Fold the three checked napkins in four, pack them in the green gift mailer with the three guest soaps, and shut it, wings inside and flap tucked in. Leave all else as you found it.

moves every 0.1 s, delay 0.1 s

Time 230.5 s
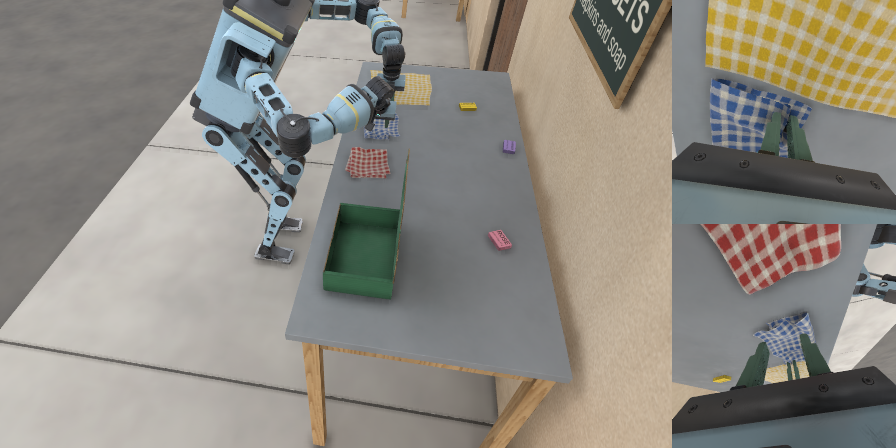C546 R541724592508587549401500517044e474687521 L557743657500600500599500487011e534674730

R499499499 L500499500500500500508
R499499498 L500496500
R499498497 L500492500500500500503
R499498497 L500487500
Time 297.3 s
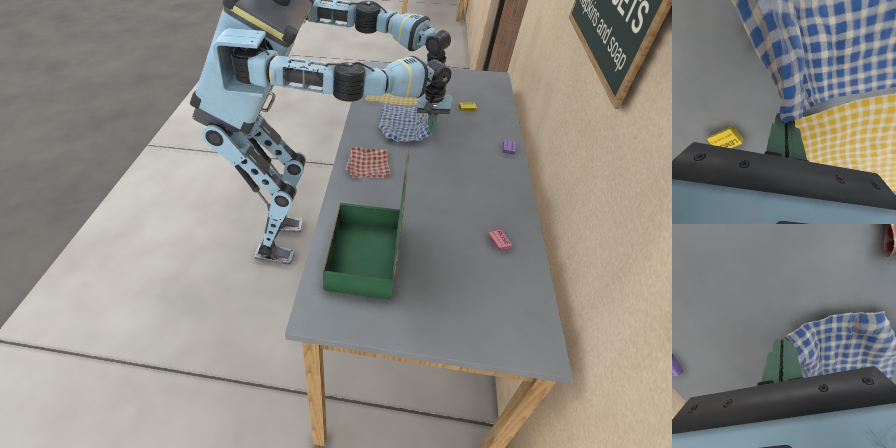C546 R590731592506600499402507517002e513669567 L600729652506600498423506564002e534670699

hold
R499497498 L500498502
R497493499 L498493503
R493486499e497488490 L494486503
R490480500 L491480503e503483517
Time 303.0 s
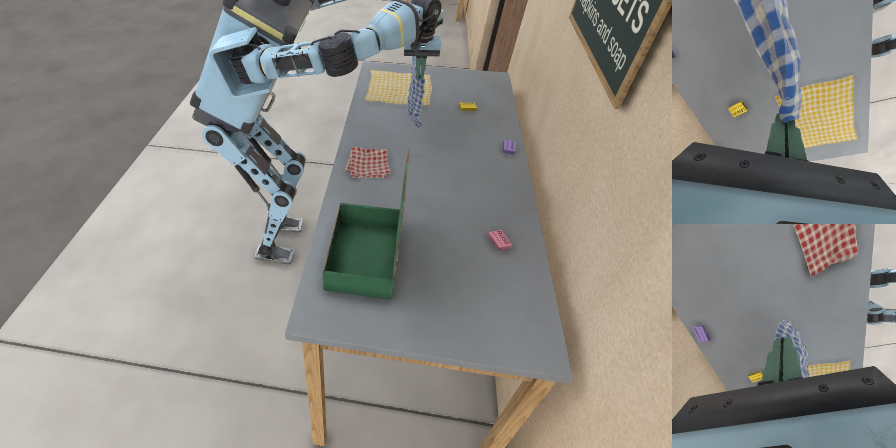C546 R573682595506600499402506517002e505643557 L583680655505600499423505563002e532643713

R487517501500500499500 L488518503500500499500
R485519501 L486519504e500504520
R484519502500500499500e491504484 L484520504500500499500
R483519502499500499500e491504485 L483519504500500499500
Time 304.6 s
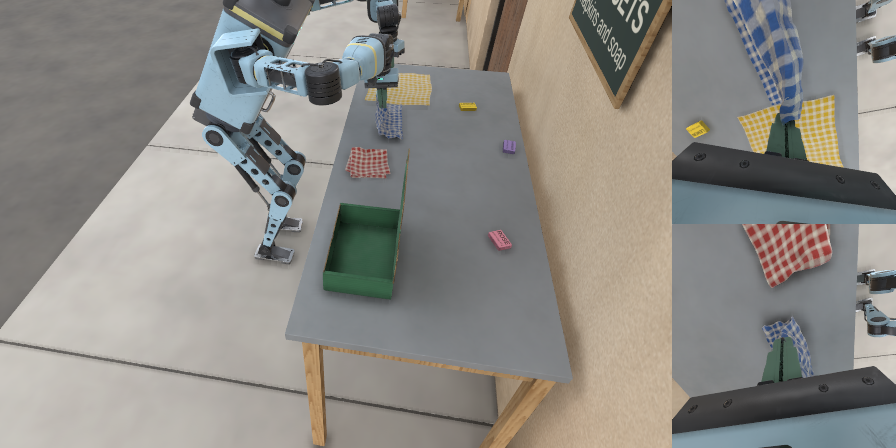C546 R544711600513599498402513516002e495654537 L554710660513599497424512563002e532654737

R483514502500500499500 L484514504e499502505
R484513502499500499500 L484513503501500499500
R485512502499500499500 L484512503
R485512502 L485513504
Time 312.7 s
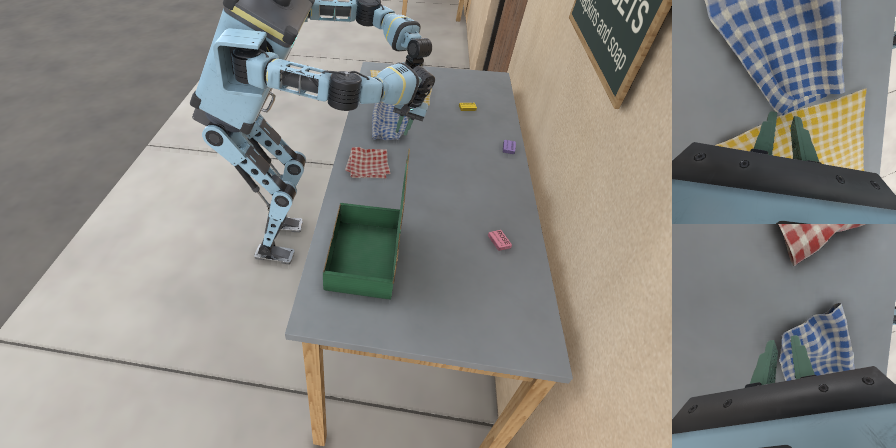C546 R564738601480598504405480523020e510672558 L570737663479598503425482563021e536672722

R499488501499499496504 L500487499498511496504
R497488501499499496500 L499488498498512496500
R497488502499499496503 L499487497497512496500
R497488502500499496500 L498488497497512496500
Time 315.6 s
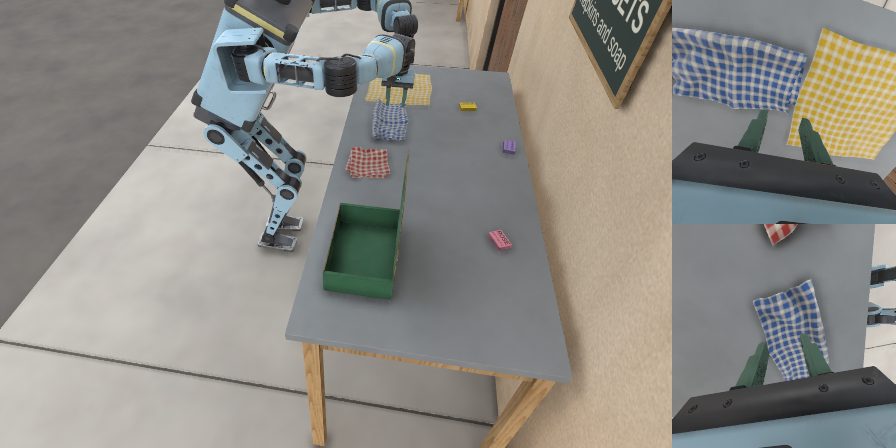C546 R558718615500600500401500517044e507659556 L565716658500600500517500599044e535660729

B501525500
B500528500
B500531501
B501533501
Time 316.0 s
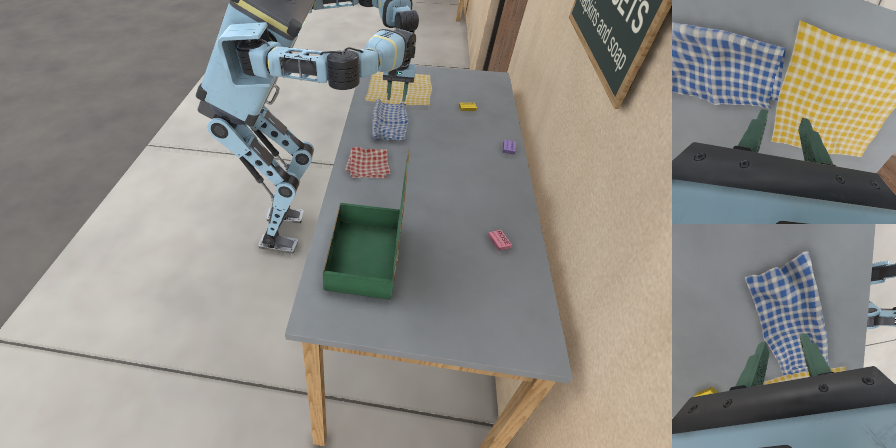C546 R560718626500600500401500517044e509659566 L567716669500600500517500599044e537660739

B501535500
B500536500
B500536500
B501536500
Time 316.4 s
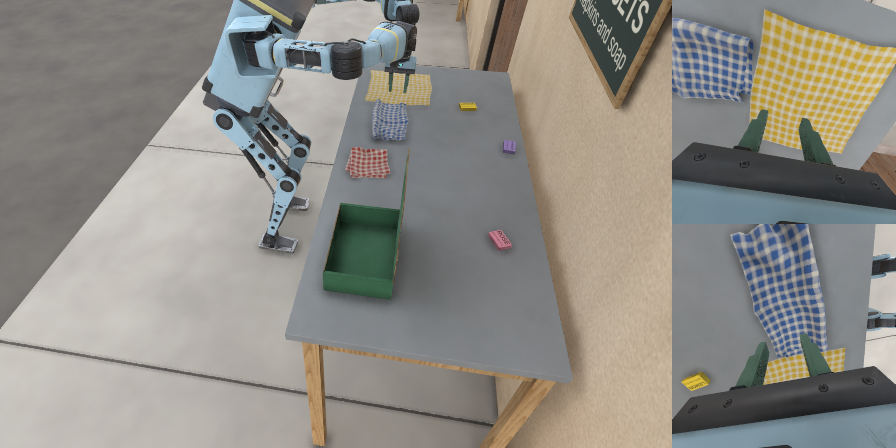C546 R562718642500600500401500517044e512659582 L570716685500600500516500599044e540660755

B501537500
B501536501
B500534501
B500532500
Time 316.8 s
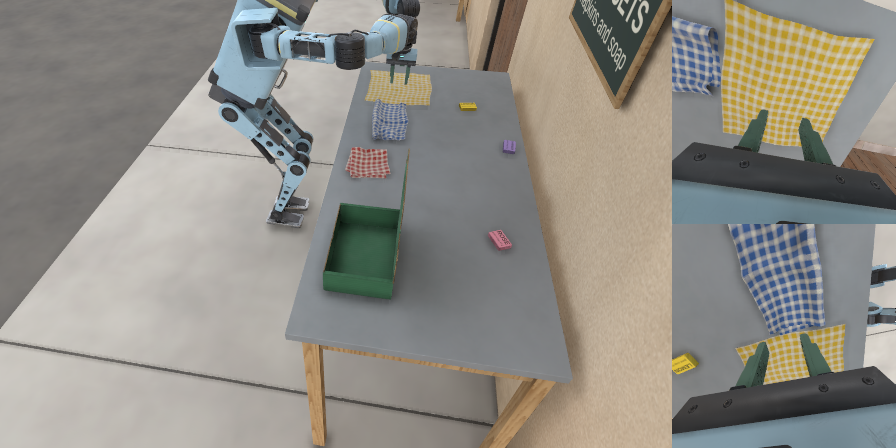C546 R565718658500600500401500516044e515659598 L573716701500600500516500599044e542660771

B500529500
B501526500
B501523500
B500520500
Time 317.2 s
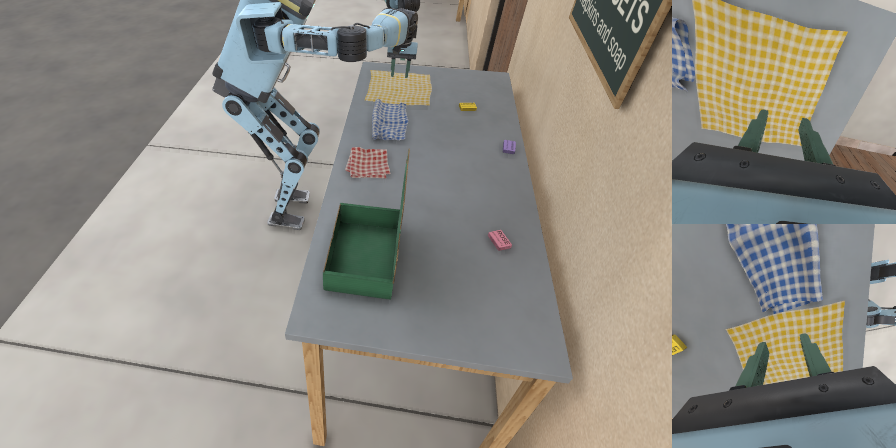C546 R567718671500600500401500516044e517659611 L574716714500600500516500599044e544660784

B500516500
B500511500
B500507500
hold
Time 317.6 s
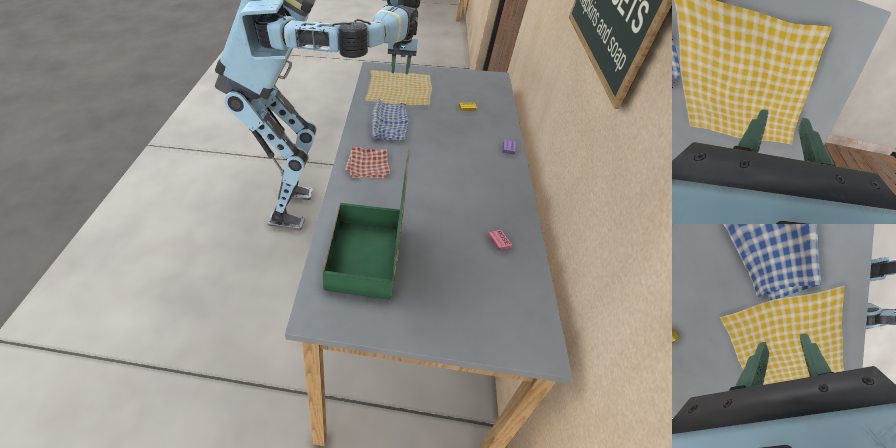C546 R568718677500600500401500516044e518659618 L575716720500600500516500599044e545660791

hold
hold
R500501500 L500501500500502500500
R500503501 L500503500500505500500
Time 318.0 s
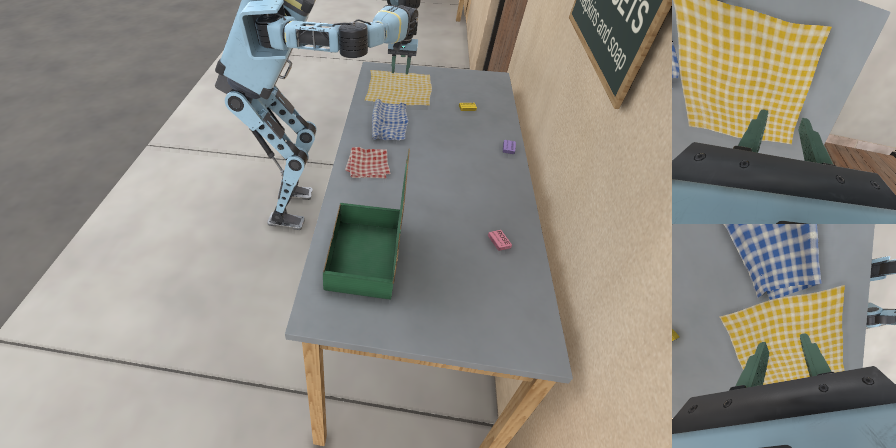C546 R568718677500600500401500516044e518659619 L575716720500600500517500599044e546660792

R501507501 L500507500500508500500
R501509501 L500509500500511500500
R501511502 L500511500500515500500
R501512502 L500512500500517500500
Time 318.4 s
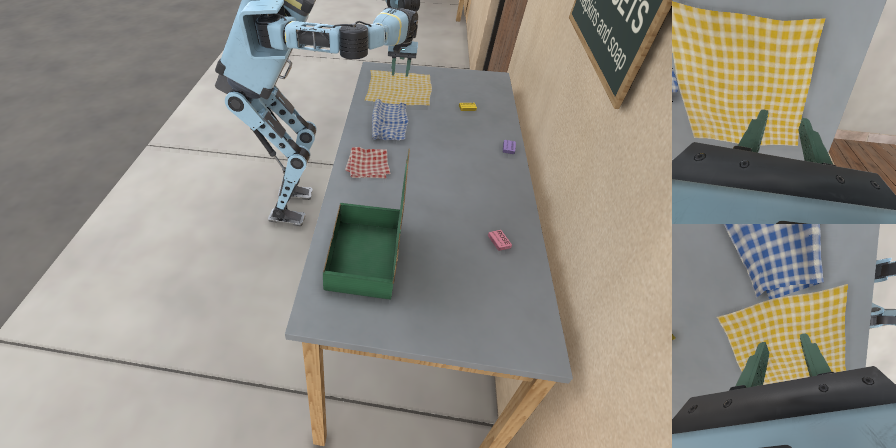C546 R568721677500600500401500516044e518660619 L575719720500600500531500595044e546662792

R501513502 L500513500500518500500
R501513502 L500513499500519500500
R501513502 L499513499500519500500
R501512502 L499512500500518500500e500503500
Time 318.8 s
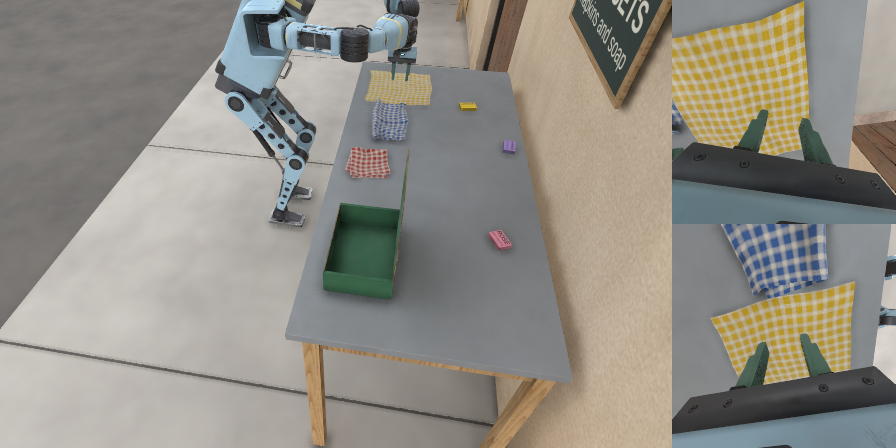C546 R569727678500600500401500516044e519663620 L575725720500600500556500583044e546665792

R500512502 L500512500500518500500
R500512502 L500511500500519500500
R501511502 L500511500500519500500
R501510501 L500511500500519500500
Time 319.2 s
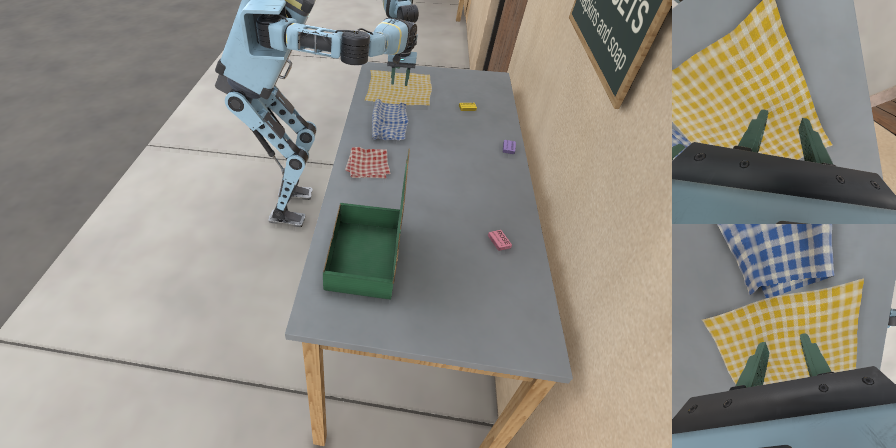C546 R569732679500600500401500516044e520666621 L575730720500600500578500563044e546667791

R500511501 L500510500500519500500
R500510501 L500510500500519500500
R501509501e501501502 L500510500500518500500
R501509501 L500509500500518500500
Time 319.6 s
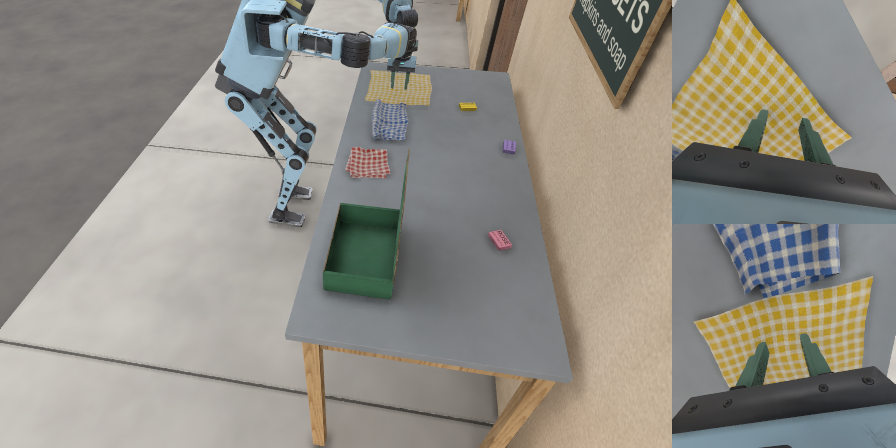C546 R569737680500600500401500516044e520669622 L575735720500600500593500538044e546670791

R501509501 L500509500500519500500e500501499
R501509501 L499509500500519500500
R500508501 L500508500500519500500
R500508501 L500508500500518500500
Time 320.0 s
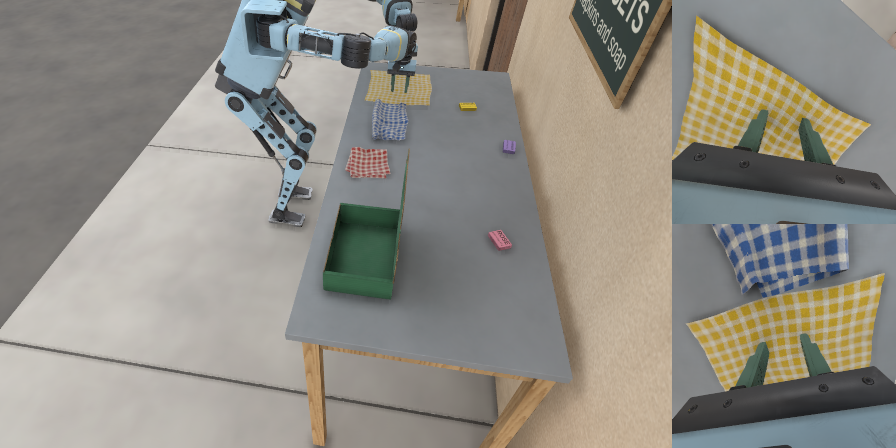C546 R570741680500600500401500516044e520670623 L575739720500600500600500510044e546672791

R500508500500501500500 L500508500500516500500
R500507500 L500507500500513500500
R500506500 L500506500500509500500
R500506500 L500506500500506499500
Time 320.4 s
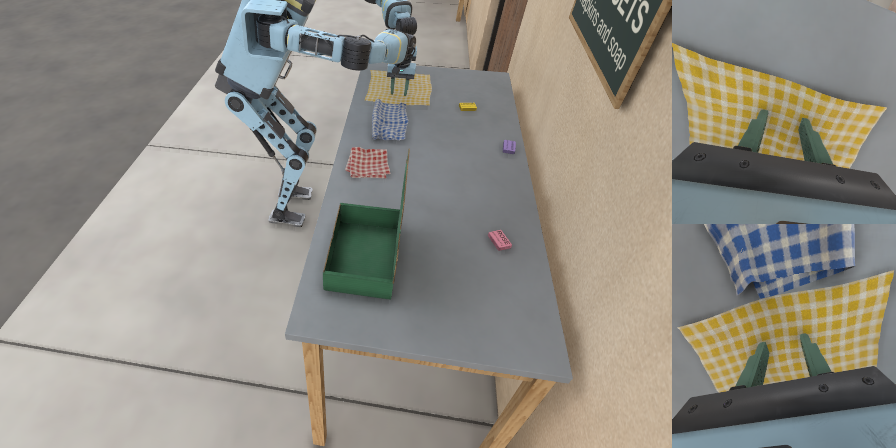C546 R570744680500600500401500517044e520672623 L575742720500600500599500487044e546674790

R500507500 L500506500
R500506500 L500506500
R500504500 L500505500
R500503500 L500504500
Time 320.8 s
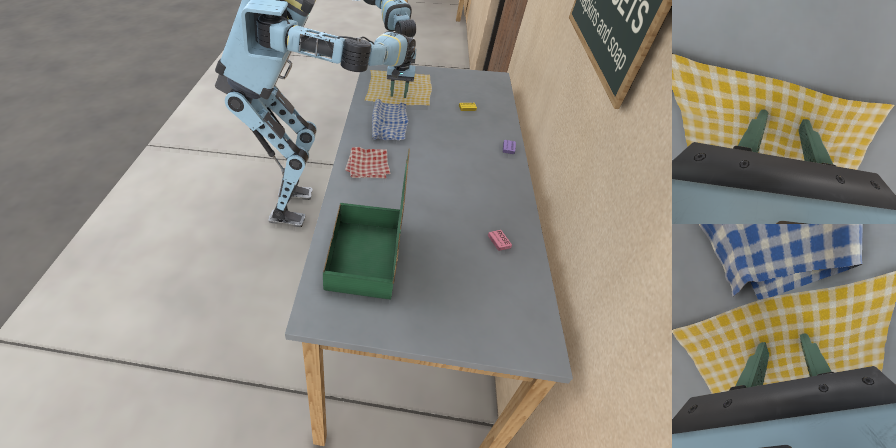C546 R570746680500600500401500517044e521674623 L575745720500600500599500483044e546675790

R500502500
R500503500500500500497 L500503500
hold
hold
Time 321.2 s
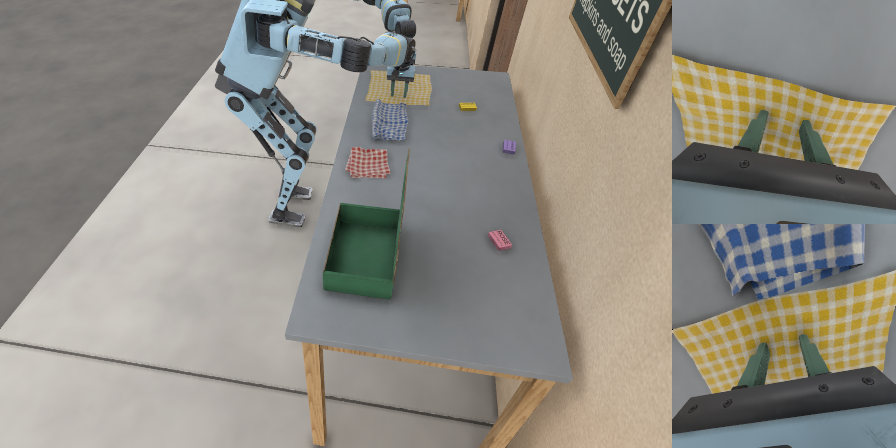C546 R570747680500600500401500517042e521674624 L575745720500600500599500483044e546676790

hold
hold
R500503500500500500496 L500503500500500500493
hold
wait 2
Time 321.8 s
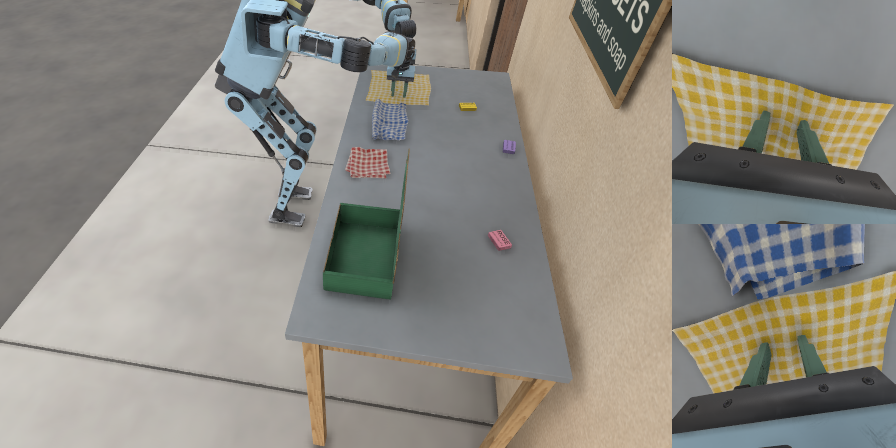C546 R570747680500600500401500517038e521674624 L575745720500600500599500483038e546676790

R500503499500500500494 L500502500500500500495
hold
hold
hold
R500503499500500500495 L500502500500500500494
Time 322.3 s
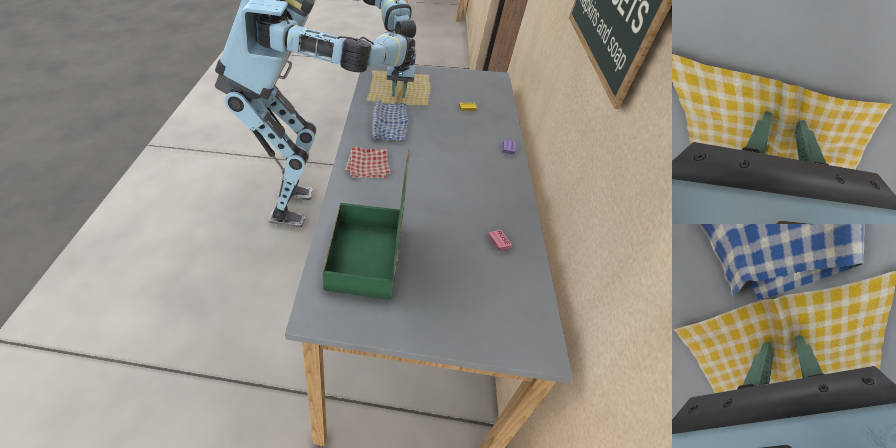C546 R570747680500600500401500517032e520674624 L575745720500600500599500483033e546676790

hold
hold
hold
R500503499500500500494 L500502500500500500495
hold
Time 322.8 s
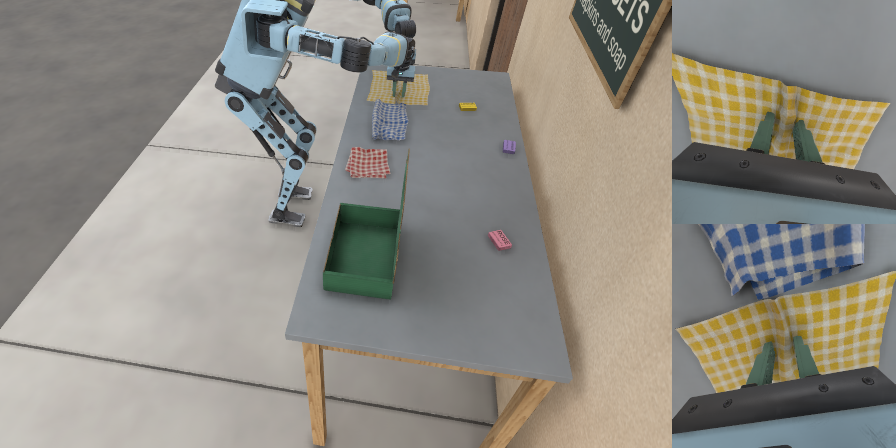C546 R570747680500600500401500517027e520674623 L575745720500600500599500483027e546676790

hold
hold
R500503499500500501494 L501502500500499500494
hold
R500503500500500500500
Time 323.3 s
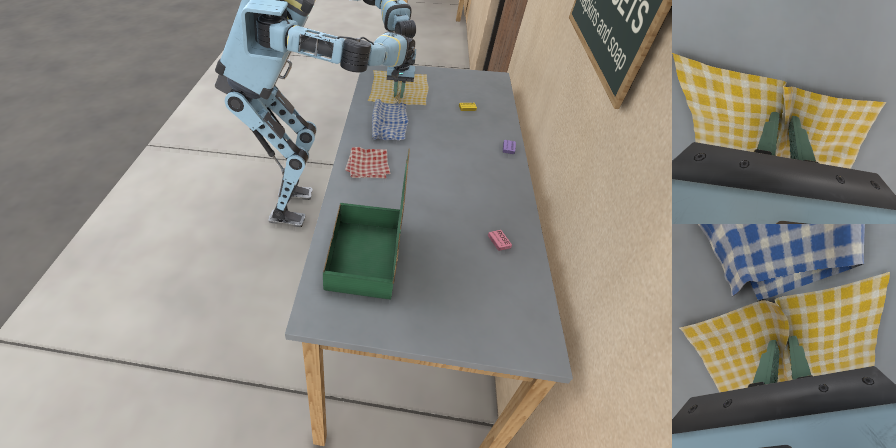C546 R570747680500600500401500517015e520674623 L575745720500600500599500483016e546676790

hold
R500503500500500500495 L500502501501500500495
hold
L500502500500500500500
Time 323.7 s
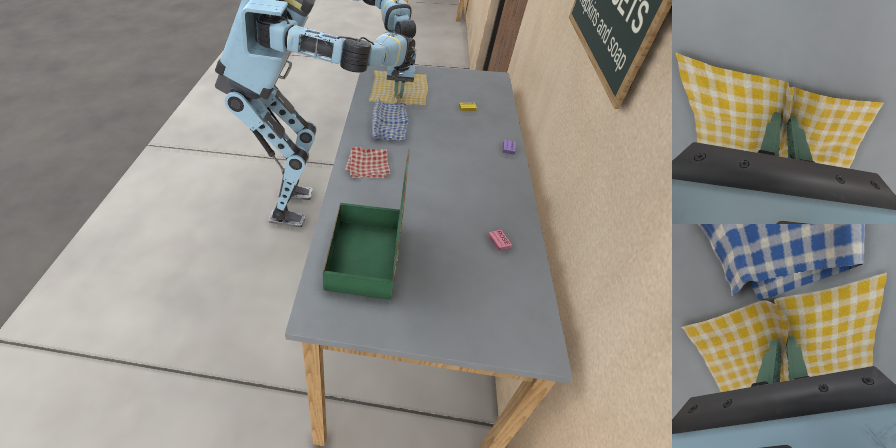C546 R570747680500600500401500517011e520674623 L575745720500600500599500483011e546676790

hold
R500503499500500500496 L500502500500500500496
hold
R500503499500500500503 L501502500500500500503
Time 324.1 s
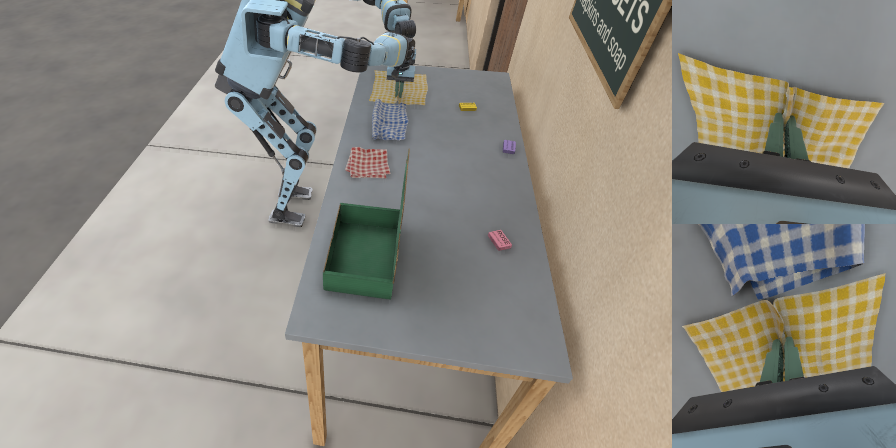C546 R570747680501600500401501517004e520674623 L575745720500600500599500483005e546676790

hold
R500503499500500501495 L500502501500500500495
hold
R500503500500500500500
hold
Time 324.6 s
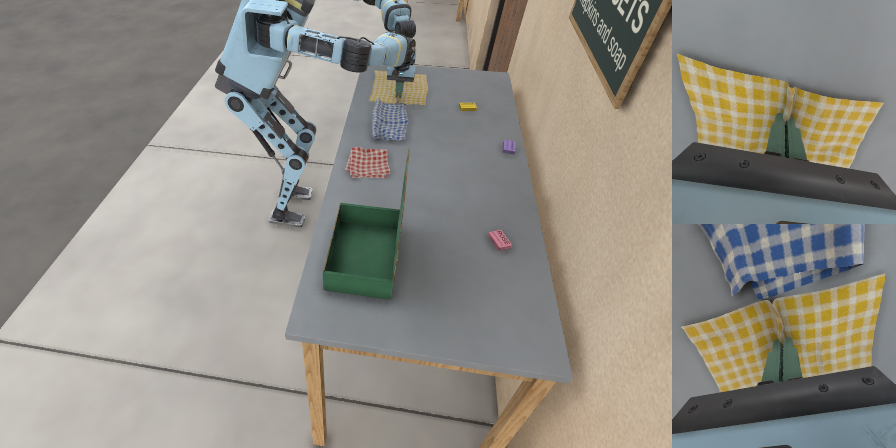C546 R570747680500600500401500517002e520674624 L575745720501600500599499483002e546676790

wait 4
R501501500 L501500501
R502497500 L502497501
R504491501 L505491502
R505485502 L506485502e501489500
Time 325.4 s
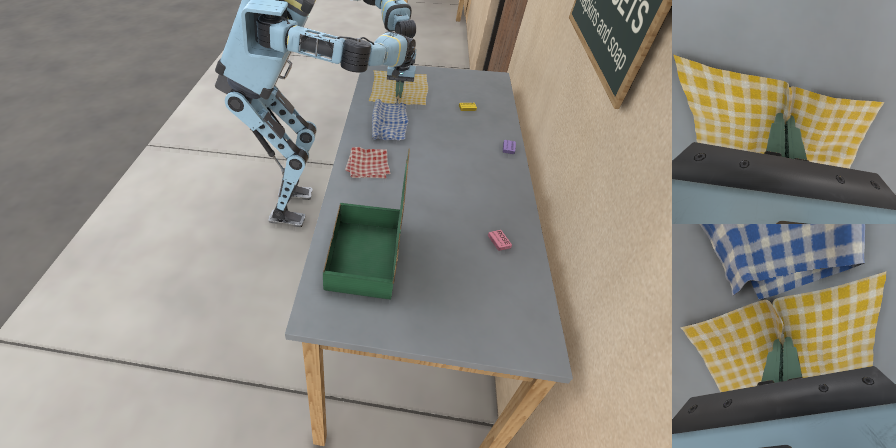C546 R570746681500600500401500517002e521674624 L575745720500600500599500483002e546676790

R506481503 L506481503
R507480502 L507479503
R507480502e502487504 L507480503
R506479502 L508480503
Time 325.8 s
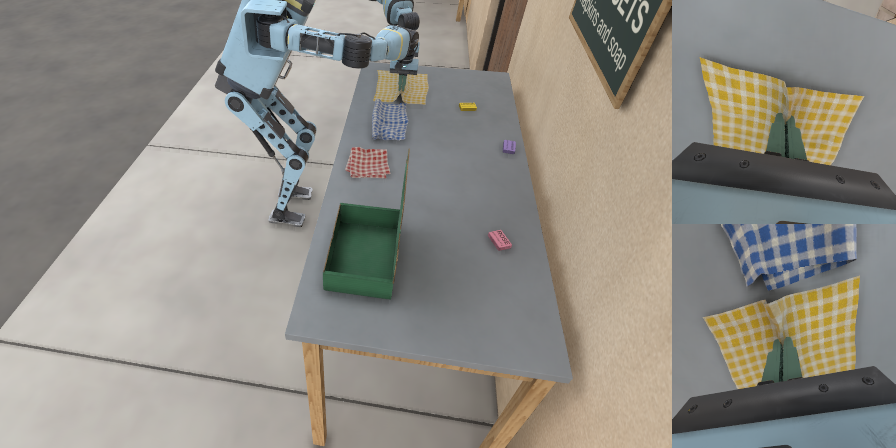C546 R573739682500600500401500517002e521671625 L578737721500600500599500483002e546671791

R506480502 L507480503
R506481501 L506481502
R506482500 L506482501
R505482500 L506483501
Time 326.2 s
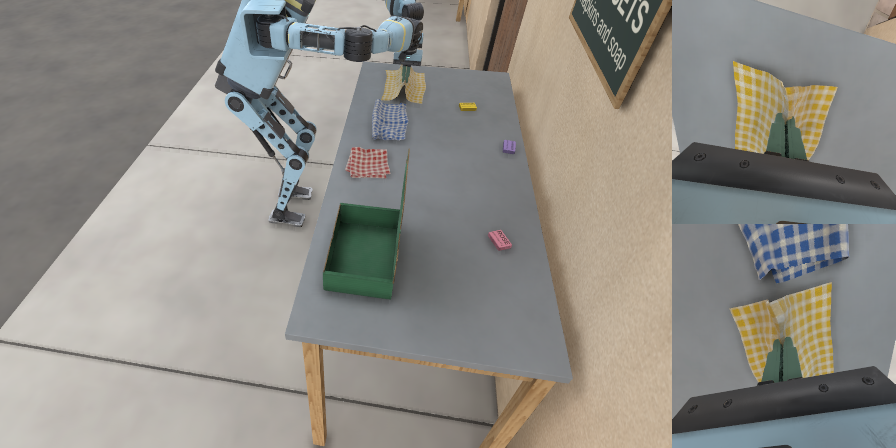C546 R575730683500600500401500517002e522666627 L581728722500600500599500483002e546667791

R505482500 L505483500
R505482500 L505482500e500488496
R504482499 L505481500
R504481499 L505481499
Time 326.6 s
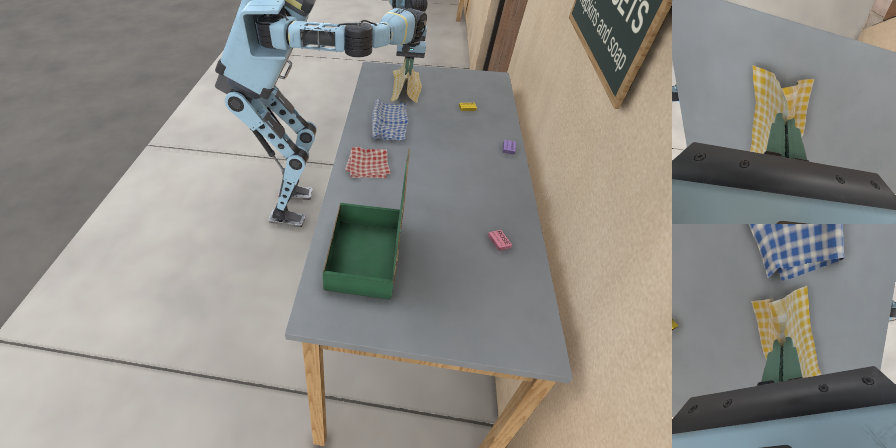C546 R578721683500600500401500517002e523662629 L583720722500600500599500483002e546663790

R504482498 L504482499
R505482498 L504482499
R504486499 L503485500
R502490500e499491502 L503490500
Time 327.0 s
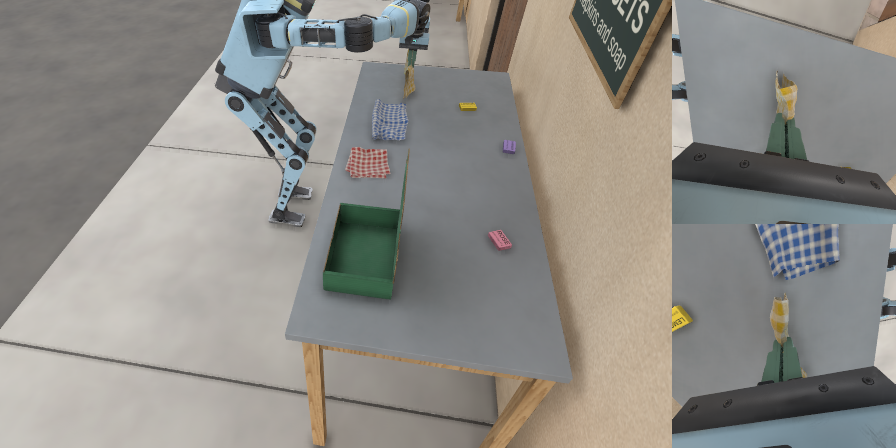C546 R580713682500600500401500517002e523658630 L585712722500600500599500483002e546659789

R500496500499500498500 L501496500500500499500
R499500500499500496500 L499500500500500496500
R497505500499500495500 L498505501499500495500
R496507500499500494500 L496507501499500494500
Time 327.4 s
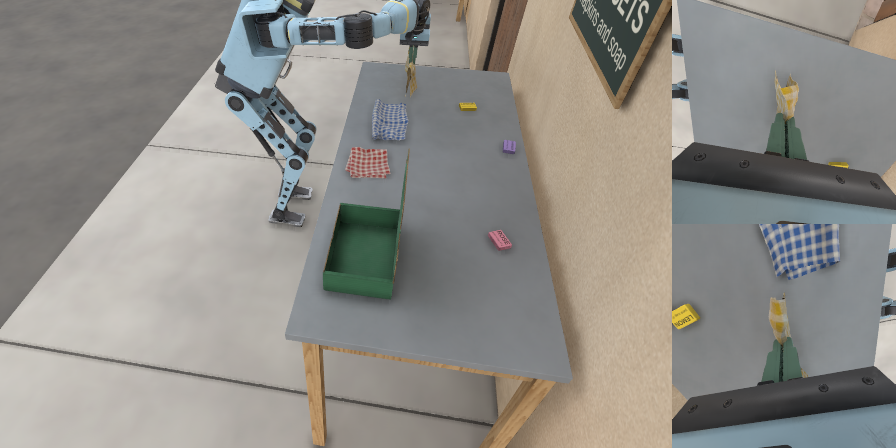C546 R580711682503600499402503517002e522656629 L586709722503600500599497483002e546658789

R494509501499500494500 L493509501499500494500
R492510501499500494500 L492510502499500494500
R491511501499500494500 L491511502499500494500
R491511501499500494500 L491511502499500494500e498499512
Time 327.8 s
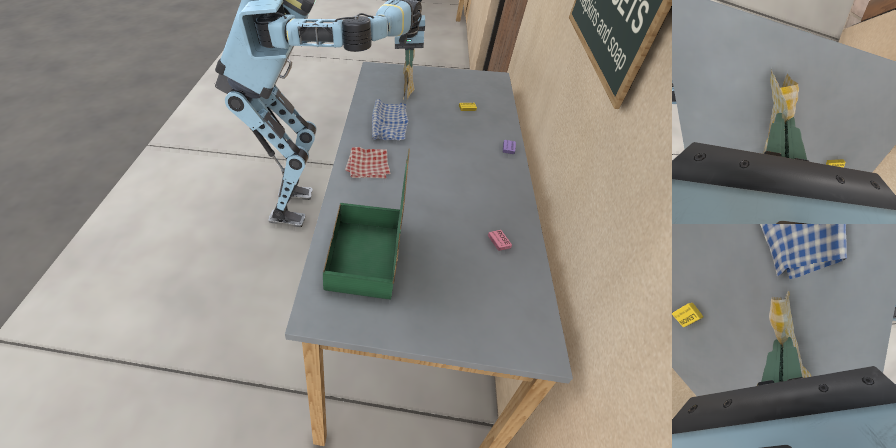C546 R577714683513599498402513517002e521657625 L583713722512599498598488483002e545659794

R491512501499500494500 L491511502499500493500
R489512502498500493500 L490511502499500493500
R488513502498500493500 L488514502499500493500
R487515502499500493500 L486515502499500493500
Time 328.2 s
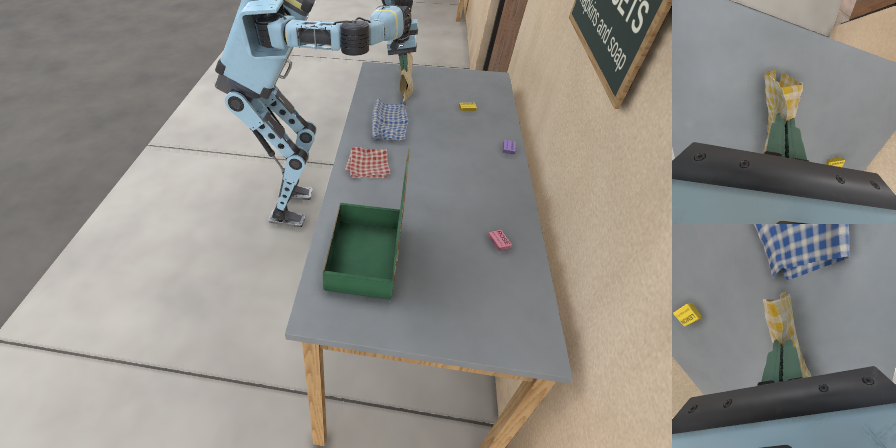C546 R573720683522597496404523517002e519658621 L579718723523597496596477484002e544659799

R485516502499500493500 L485516502499500493500
R484516502498500493500e498502496 L485515503498500493500
R484516503499500493500 L484516503499500493500
R485516503499500493500 L484516503499500493500
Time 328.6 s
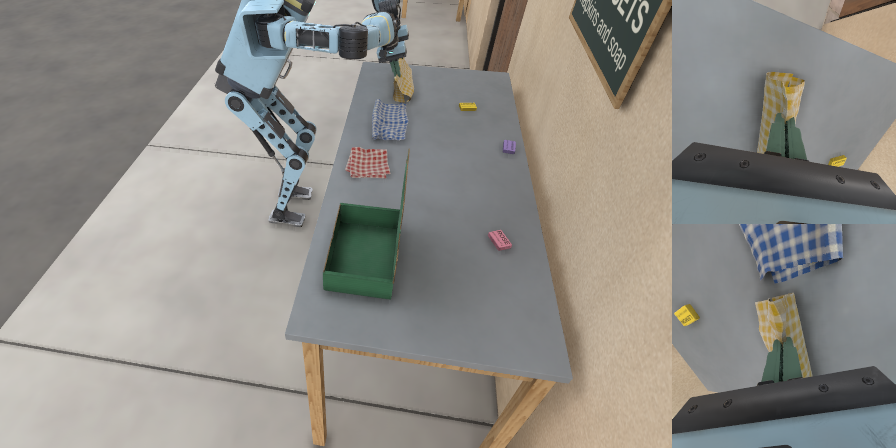C546 R567726684533594495407534516002e518660618 L573725724533594494593466484002e544662803

R485516502498500493500 L484515503499500493500
R486513502498500493500 L485513502499500493500
R486512502499500494500 L486512502499500494500
R487511502499501494500 L488510502499500494500
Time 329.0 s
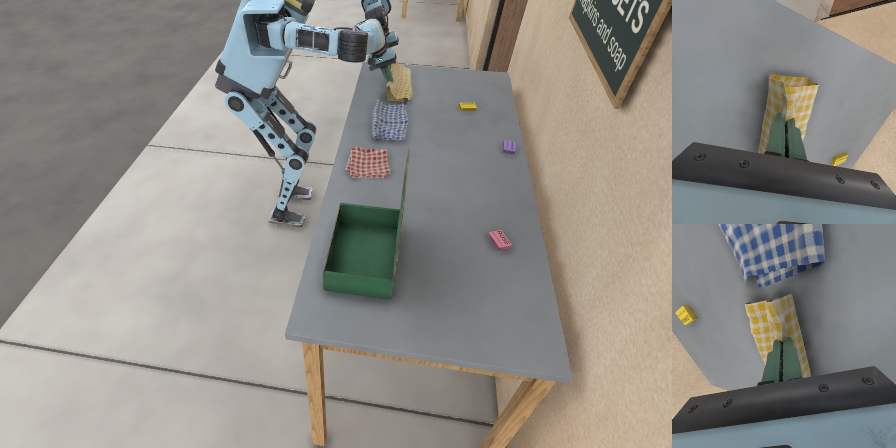C546 R560733686543590493411544515002e518663617 L566731725543590493589456485002e543666805

R488510502499500495500 L488510503499500495500e500504500
R489509502499500496500 L488510503500500496500
R489509502499500496500 L489508502500500496500
R489509502499500496500 L489508502499500496500
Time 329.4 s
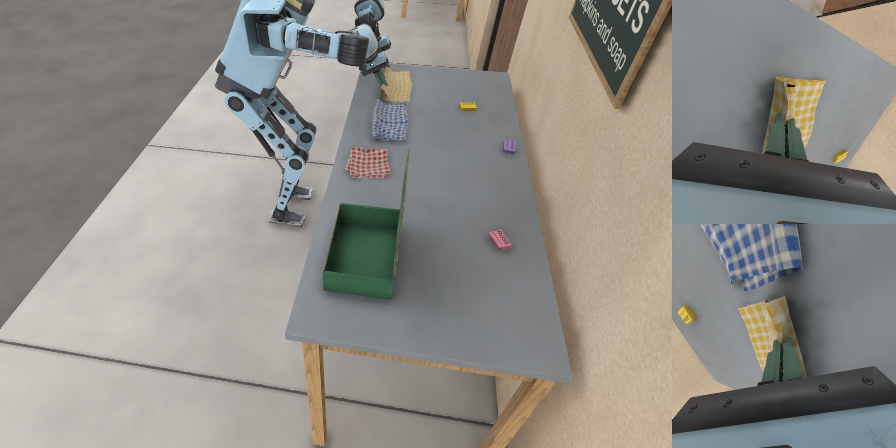C546 R554737687550586492415551515002e518667618 L560736726550586492585449486002e543669805

R489508501499500496500 L489508502499500496500
R489508501499500496500e503503506 L489508502500500496500
R490507501499500496500e503503506 L490507502500500496500
R491506502499500496500e502507505 L490507502499500496500
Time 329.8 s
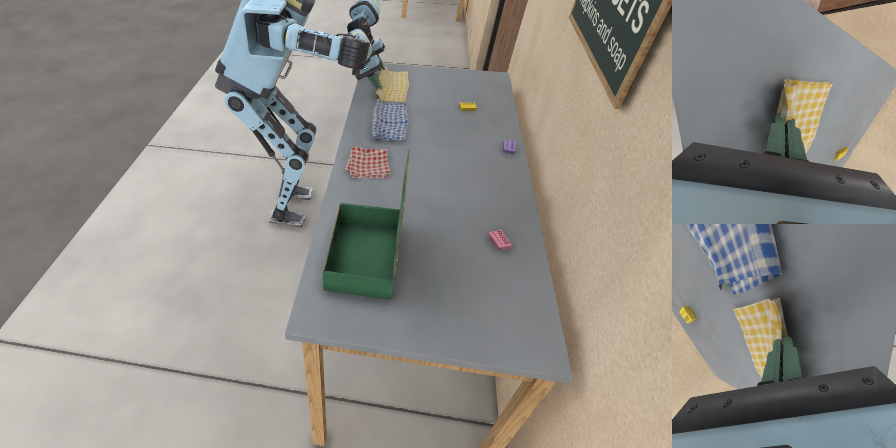C546 R549741687555583491418556514002e519670619 L555739727555583491582444486002e543672804

R492505502499500496500 L492505502499500496500
R493504501499500497500 L493504501500500497500
R495503500 L495503501500500498500
R497502500500501499500 L497502500
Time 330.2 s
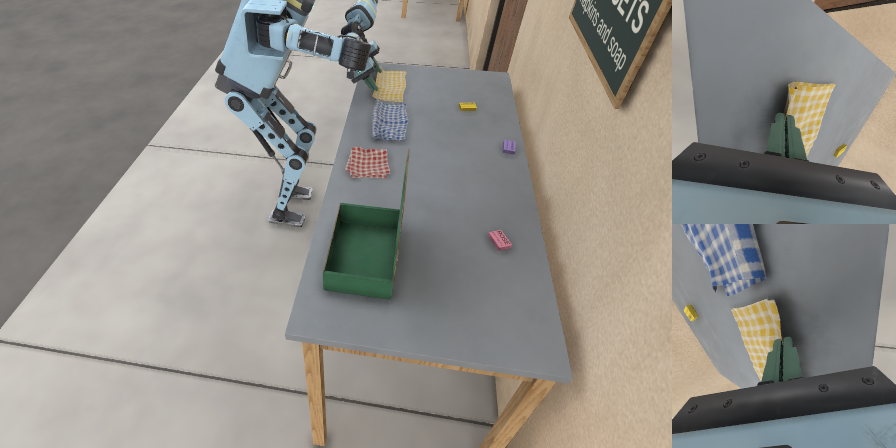C546 R546743688560579490422561513002e520673621 L552742728560580490578439487002e543675803

L499501500500500499500
hold
hold
R500500500500500500510 L500500500500500500510
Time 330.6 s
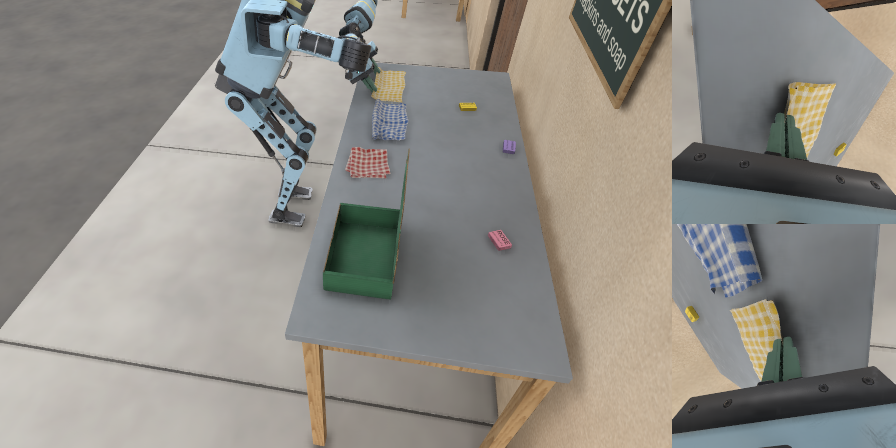C546 R545744688561579490422561514002e520673622 L551742728561579490577438487002e543676802

R500500500500500500507 L500500500500500500507
hold
hold
hold
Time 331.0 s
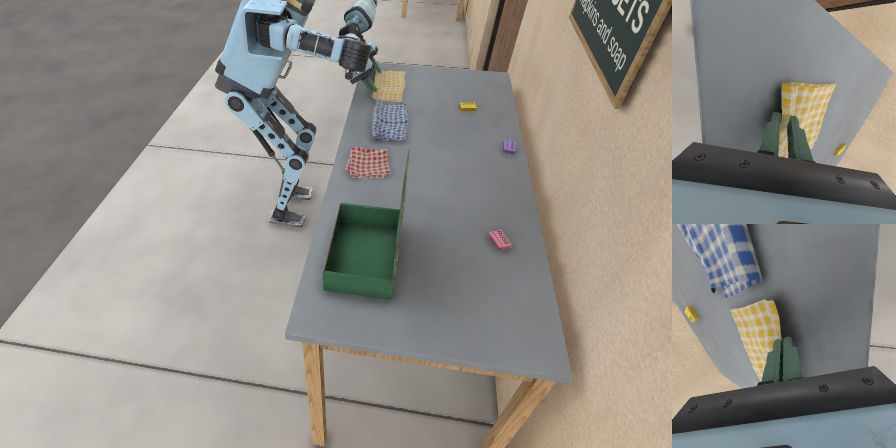C546 R545744688560579490422561514002e520673622 L551742728561579490578438487012e543676802

hold
R500500500500500500508 L500499500500500500510
R500499500 L500499500500500500508
hold
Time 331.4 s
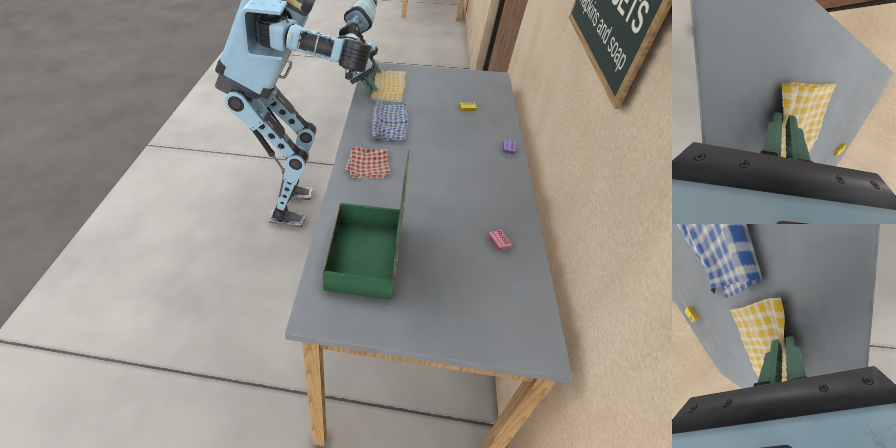C546 R545744688560579490422561514008e520673622 L551742728561579490578438487008e543676802

hold
hold
hold
R500499500 L499499500
R496495501 L496495501
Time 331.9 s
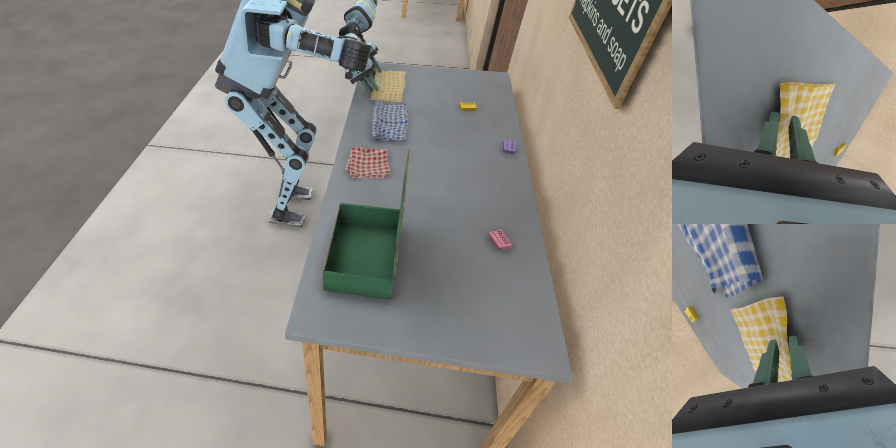C546 R545744688560579490422561514015e520673622 L551742728561579490577438487016e543676802

R492491501500500500503 L492490502
R491487502 L490486502500500500503
R491484501500500500504 L492484501500499501507
R495484499502503504500 L497485500499496505500
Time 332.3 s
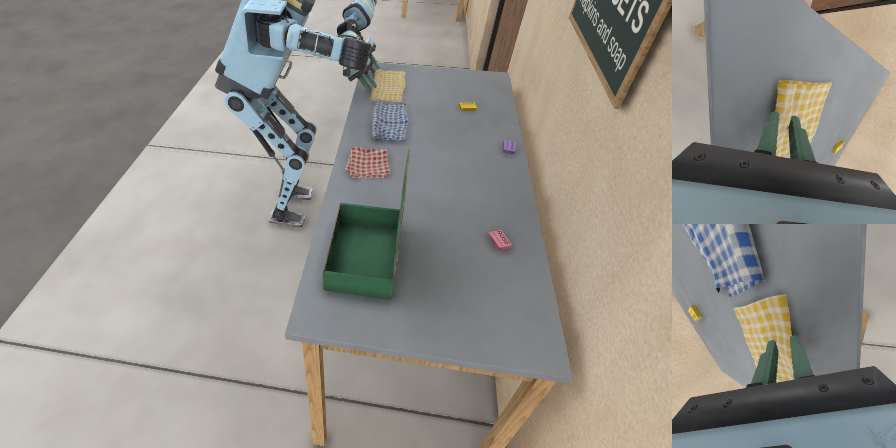C546 R542740689560579490422561514018e520672622 L548738728561579490577438487019e544675803

R501485496505507508504 L502486499497493509504
R506485493507509509500 L507487498497491511500e500488507
R509485490507509509504 L511486498497491511504
R510486487506509509500e490488483 L513486497497491510500
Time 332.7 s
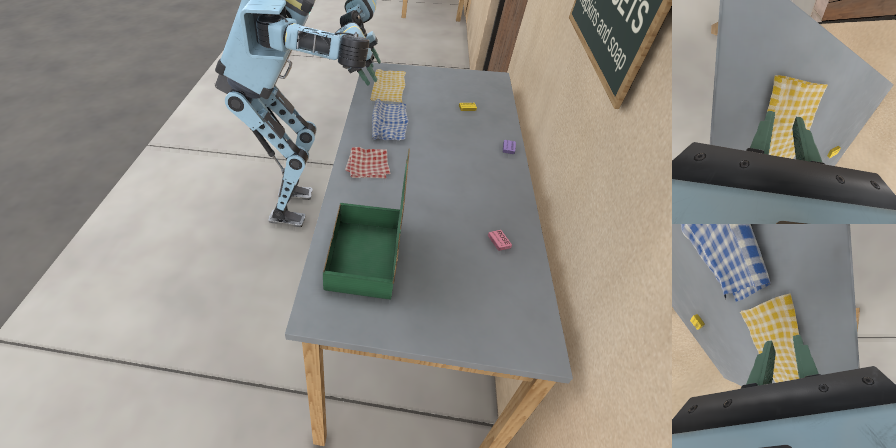C546 R542733687552585490419553525026e518668617 L548732728552585492585447496027e543670804

R511487486507509509504 L513488496497491510504
R510489486507509509500 L512490496497491511500
R509492486507509508500 L511492496496491511500
R508495486505512506500 L509495497497488508500
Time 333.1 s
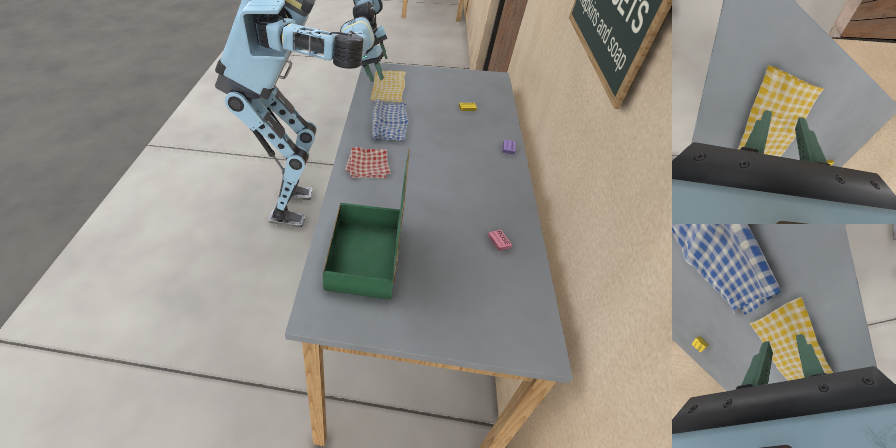C546 R547727681538592493417538541034e513664610 L554726726539592495592462511035e543667806

R507497485504515505505 L508497497498485505505
R506497485504516504500 L507497496498484504500
R506497484503516503500 L507497495498484504500
R506498483503516503500 L507498495498484504500
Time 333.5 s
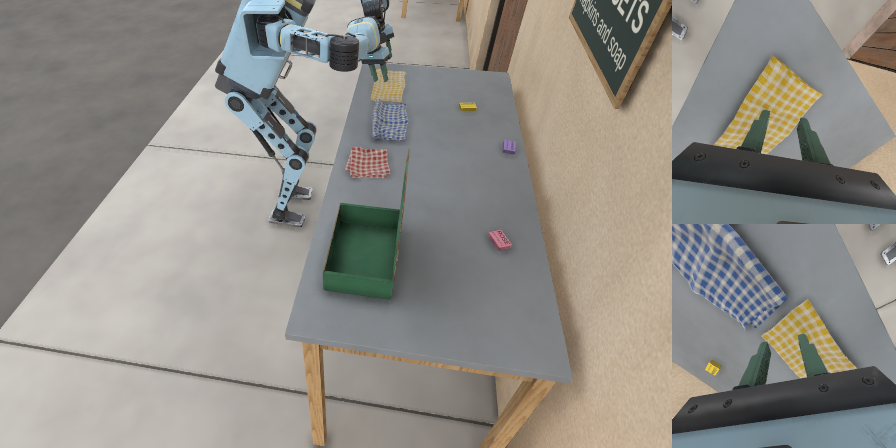C546 R550725675529595493425527560039e510664606 L557724725530595498591472532040e544668804

R506498483503516503504 L507498494498484504504
R505498482503516503500e494497493 L506498493498484504500e502498490
R505498482504516503500 L505498492498484504500
R504498482504516504500 L505497492498484504500
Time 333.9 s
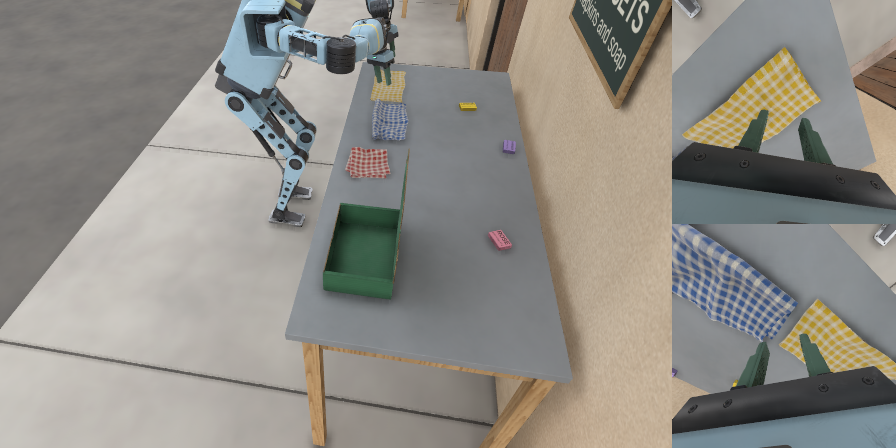C546 R553724667522597491441521578043e507664602 L560723722524597501581479554044e545668799

R504498481503516504504 L505498492498484504504
R505498480503516503500 L504498491498484504500
R504499480503516503500 L504499490498484504500
R503499480504515503500 L504499489497485504500
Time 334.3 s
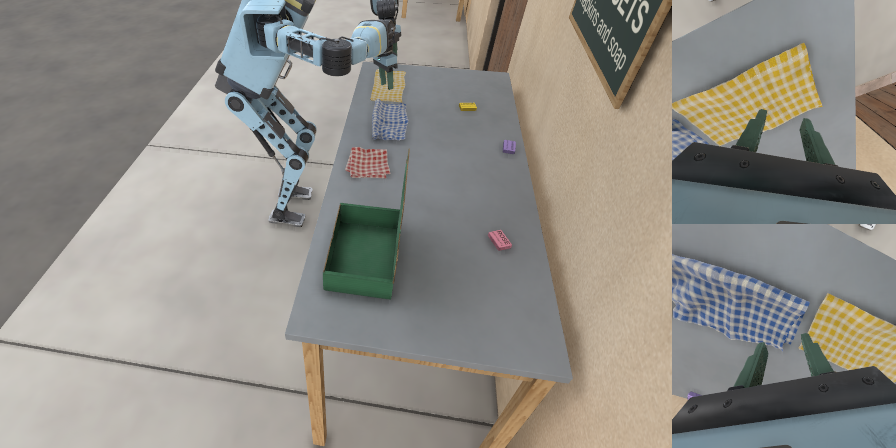C546 R555723658515599492462513591047e504665599 L562722718517599504567486573048e546669794

R504499479504516503504 L503499489497485504504
R503499478503516504500 L502499489498484504500
R503499477503516504500 L502499489498484505500e501499487
R503499477503516503500e490498492 L502499488498484504500
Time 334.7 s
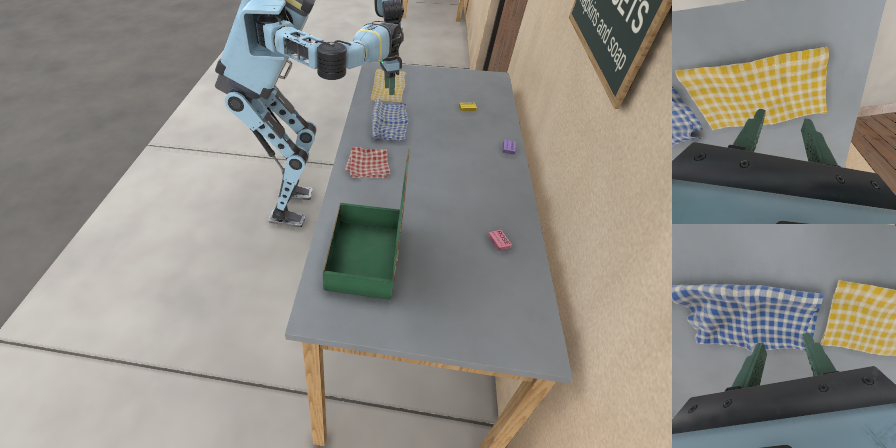C546 R556723649508600494484507599051e500666595 L564722714510599503548493588052e546671788

R502499477503516503504e490498492 L501499487498484504504
R502499477504516503500e490500492 L500500486498484504500
R501501477504515503500e491501493 L500501488498485504500
R501499486502509502500 L500499492498491502500
